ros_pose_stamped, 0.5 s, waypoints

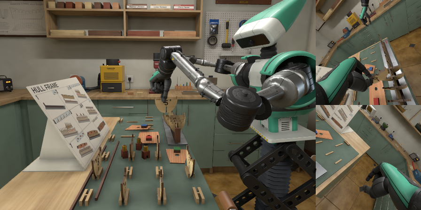R 547 -438 173, 0 0 -100, 96 28 0, 5, tips 15 33 124, 16 61 125, 6 43 74, -10 40 66, -22 39 60. L 489 59 181, 1 -5 -100, -42 91 -5, 0, tips 15 -38 124, 16 -53 125, 6 -45 63, -10 -42 56, -22 -42 51. Base. Camera 442 970 335, 8 -98 -19, -100 -8 1
right_pose: {position: {x: 0.5467, y: -0.4383, z: 0.1728}, orientation: {x: 0.599, y: 0.801, z: -0.001, w: 0.001}}
right_gripper: {position: 0.0047}
right_thumb: {thumb_x: 0.0148, thumb_y: 0.0328, thumb_z: 0.1241}
right_index: {index_x: 0.0159, index_y: 0.0613, index_z: 0.1252}
right_middle: {middle_x: 0.0065, middle_y: 0.0435, middle_z: 0.0738}
right_ring: {ring_x: -0.0099, ring_y: 0.0401, ring_z: 0.0662}
right_little: {little_x: -0.0215, little_y: 0.0390, little_z: 0.0597}
left_pose: {position: {x: 0.4894, y: 0.0592, z: 0.1805}, orientation: {x: -0.215, y: 0.976, z: -0.026, w: 0.000}}
left_gripper: {position: 0.0000}
left_thumb: {thumb_x: 0.0152, thumb_y: -0.0379, thumb_z: 0.1238}
left_index: {index_x: 0.0164, index_y: -0.0528, index_z: 0.1254}
left_middle: {middle_x: 0.0062, middle_y: -0.0447, middle_z: 0.0632}
left_ring: {ring_x: -0.0101, ring_y: -0.0424, ring_z: 0.0559}
left_little: {little_x: -0.0220, little_y: -0.0419, little_z: 0.0506}
base: {forward: 0.0000, left: 0.0000, turn_left: 0.000}

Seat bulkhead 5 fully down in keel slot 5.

right_pose: {position: {x: 0.5466, y: -0.4385, z: 0.1729}, orientation: {x: 0.599, y: 0.801, z: -0.001, w: 0.001}}
right_gripper: {position: 0.0048}
right_thumb: {thumb_x: 0.0152, thumb_y: 0.0321, thumb_z: 0.1241}
right_index: {index_x: 0.0154, index_y: 0.0610, index_z: 0.1246}
right_middle: {middle_x: 0.0064, middle_y: 0.0435, middle_z: 0.0740}
right_ring: {ring_x: -0.0100, ring_y: 0.0402, ring_z: 0.0657}
right_little: {little_x: -0.0214, little_y: 0.0391, little_z: 0.0597}
left_pose: {position: {x: 0.4591, y: -0.0330, z: 0.1650}, orientation: {x: -0.095, y: 0.995, z: -0.030, w: -0.004}}
left_thumb: {thumb_x: 0.0164, thumb_y: -0.0488, thumb_z: 0.1200}
left_index: {index_x: 0.0183, index_y: -0.0410, index_z: 0.1208}
left_middle: {middle_x: 0.0061, middle_y: -0.0442, middle_z: 0.0632}
left_ring: {ring_x: -0.0102, ring_y: -0.0426, ring_z: 0.0558}
left_little: {little_x: -0.0214, little_y: -0.0414, little_z: 0.0509}
base: {forward: 0.0001, left: 0.0002, turn_left: 0.000}
